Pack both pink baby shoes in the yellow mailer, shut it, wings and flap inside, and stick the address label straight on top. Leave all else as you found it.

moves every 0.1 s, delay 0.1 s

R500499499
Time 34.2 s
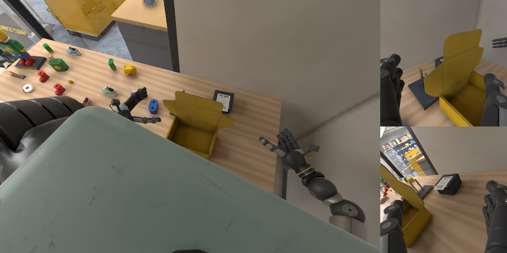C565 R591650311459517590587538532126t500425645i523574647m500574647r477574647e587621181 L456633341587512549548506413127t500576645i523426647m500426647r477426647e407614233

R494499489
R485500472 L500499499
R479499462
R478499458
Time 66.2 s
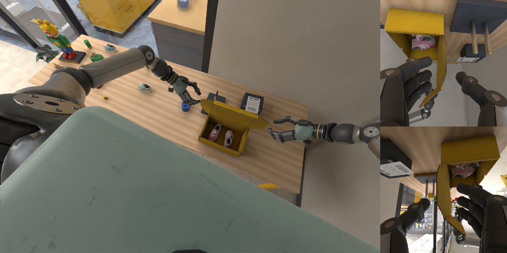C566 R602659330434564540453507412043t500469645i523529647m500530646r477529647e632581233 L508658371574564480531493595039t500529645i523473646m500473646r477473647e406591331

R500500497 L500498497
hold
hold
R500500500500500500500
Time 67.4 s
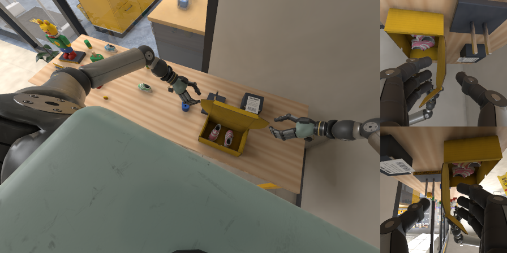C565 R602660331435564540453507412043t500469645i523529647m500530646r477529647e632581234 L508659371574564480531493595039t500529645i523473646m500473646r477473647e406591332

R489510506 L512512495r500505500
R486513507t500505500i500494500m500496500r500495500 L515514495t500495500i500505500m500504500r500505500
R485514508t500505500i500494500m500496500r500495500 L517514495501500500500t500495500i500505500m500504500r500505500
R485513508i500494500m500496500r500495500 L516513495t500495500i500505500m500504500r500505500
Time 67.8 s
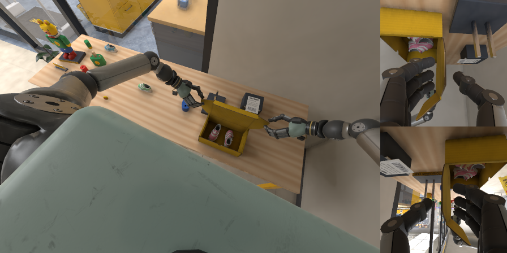C565 R598665334435564541454509412033t500474645i523522647m500525646r477524647e630584236 L514664370575564481532491594029t500524645i523478646m500477646r477479647e410594332

R488511507501501499500t500504500i500494500m500496500r500495500 L513511495t500495500i500505500m500504500r500505500
R491507504t500504500i500494500m500496500r500495500 L508507497t500495500i500505500m500504500r500505500
R495503501500500500500t500504500i500494500m500496500r500495500 L505503498t500495500i500505500m500504500r500505500
Rt500504500i500494499m500496500r500495500 Lt500495500i500505500m500504500r500505500
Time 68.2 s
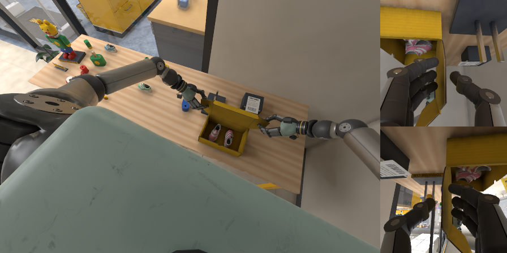C566 R593669337436564542453510412024t500478645i523516647m500520646r477518647e628587239 L519669369575564481532491594019t500519645i523484646m500482646r477485647e414597331

Rt500504500i500494499m500496500r500495500 Lt500495500i500505500m500504500r500505500
Rt500504500i500494500m500496500r500495500 Lt500495500i500505500m500504500r500505500
Rt500504500m500496500r500495500 L499499498t500495500i500505500m500504500r500505500
Rt500504500i500496500m500496500r500495500 Lt500495500i500505500m500504500r500506500
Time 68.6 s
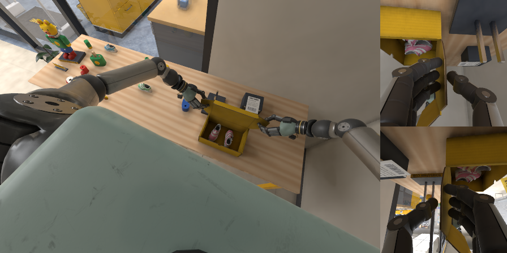C566 R593670337435564541453509412016t500482645i523509647m500516646r477513647e627587239 L520669369575564482532490594010t500513645i523490647m500486646r477490647e415598332

Rt500504500i500495500m500496500r500495500 Lt500495500i500505500m500504500r500505500
Rt500504500m500496500r500495500 Lt500499500i500505500m500504501
R499499498500503500500t500504500i500499500m500496500r500495500 L499499498500498500500t500500499i500500499m500504500r500500499
R497499496499507501500t500504500m500496500r500496500 L499499496499493500500t500500499i500500499m500505500r500500499
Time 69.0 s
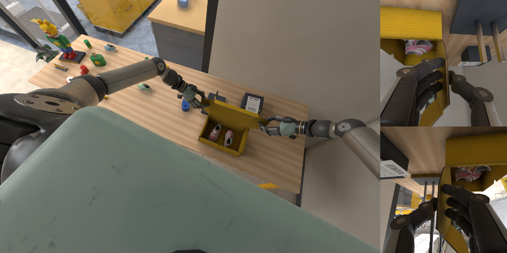C566 R593669337436564542452509413007t500486645i523506647m500511646r477507647e628587238 L520669368575564482530491595003t500512646i523493647m500491647r477493647e414598331

R495500493499512502500t500499500m500496500 L498500492498487500500t500496499i500503499m500501500r500503499
R494500490498517502500m500495500r500499499 L497500489497483500500t500491497i500506499m500502499r500506498
R492500489498521502500m500495500 L498499486496480500500t500487495i500508498m500504498r500509497
R490500490498523503500t500507498i500497499m500499499r500497499 L500500486496477499500t500486493i500507497m500505497r500510496
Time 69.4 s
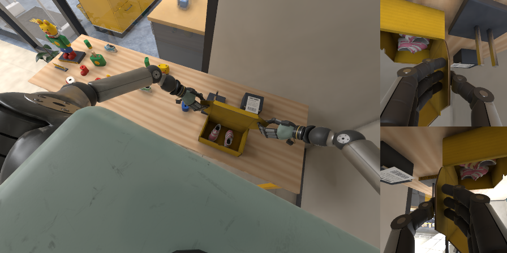C565 R591670334446564555432505427004t500484645i523506647m500506647r477506647e629591225 L519669365577564498507495600000t500511645i523496646m500493646r477493647e405600323

R489500491498525504500t500513495i500494497m500498498r500495498 L502500486496475499500t500486494
R488500492498525504500t500517493i500493497m500497498r500493498 L503499486496475499500i500504498
R486500494499525505500r500492497 L504499486496475498500
R486499495499525505500t500513495 L506500486496475497500m500503499
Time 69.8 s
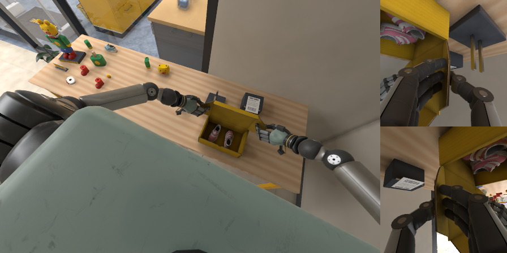C565 R588670331463564568412499453000t500488644i523502645m500505645r477507647e628594214 L519669361575563519474501597000t500511645i523496646m500494646r477493647e400603315

R485500497499524505500r500491497 L508500486496475497500
R484500499500525505500 L510500487496475497500
R483500500500525505500i500496498m500497498 L511500488496475497500
R484500501500524505500 L512499489497475497500i500506497
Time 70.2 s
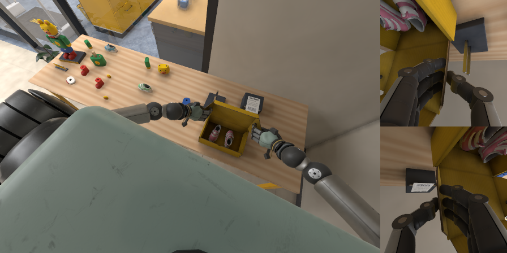C565 R583670330486563577401492489000t500488645i523503645m500505645r477505647e623600207 L522669357566563542441508580000t500510645i523495646m500494646r477493647e400611303

R485499503501524505500 L512499491497475496500
R486499504502524504500 L512499492498477496500
R485501502504522503500e470528508 L512501490501478495500
R485504499508519502500 L509504488505481493500e536523466
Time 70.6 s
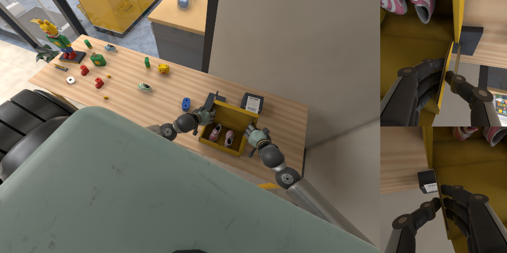C565 R577670331513561578405484528000t500488644i523503646m500505645r477505647e610614208 L526669353549561563415517550000t500510645i523495646m500493646r477493647e415626287

R486507495513514499500t500511495i500493497r500493496 L505507486509486491500
R488510491516509496500 L501509485513490491500
R489512489518506494500 L498512485517494491500
R491514488519502492500 L497514486519498492500
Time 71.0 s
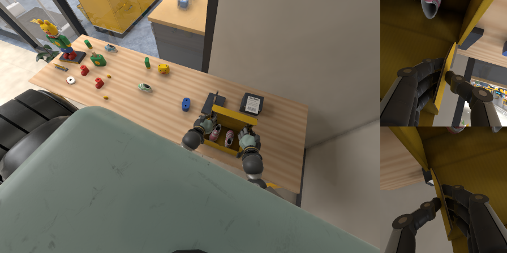C565 R574673329526545585410479539000t500489644i523504646m500505645r477506647e600622208 L527672349544545578410521538000t500510645i523495646m500493646r477493648e421630277

R493516489518499490500 L496515487519501493500
R494517489517497489500 L495516489519504494500
R497516490515494487500 L494516491519507497500
R500514491511490485500 L493514494519510501500
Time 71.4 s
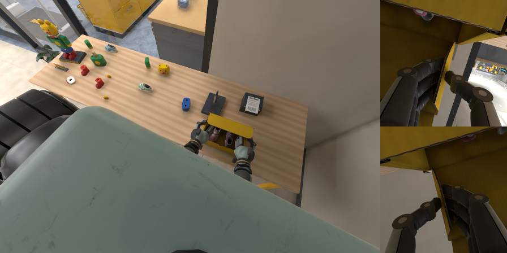C565 R573678324530517594407483532000t500489644i523504646m500505645r477506647e590627206 L524678345549517586413518546000t500509645i523495646m500493646r477493648e424631271

R500511493507491488500 L494510496514509503500t500489495i500508497m500505498r500511495
R499506497504495494500 L497505498507505502500
R498501500501498498500
hold
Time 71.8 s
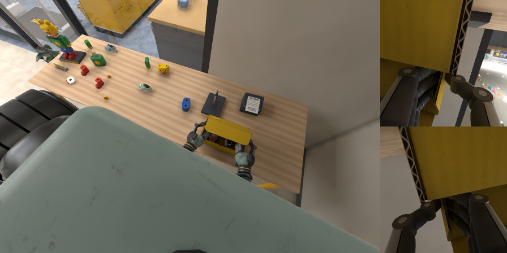C565 R573682321522505597403492523000t500489644i523504646m500505645r477505647e588628206 L522681343556505583417507556000t500509645i523495647m500493646r477493647e423631273

Rt500510496i500492496m500496498r500493497 L501500500
hold
Rt500505498i500496498m500498499r500497499
R499500501t500501500i500500501m500500501r500501500
R500500501t500499500i500501500m500501500
R501500500i500501500m500501500r500501500
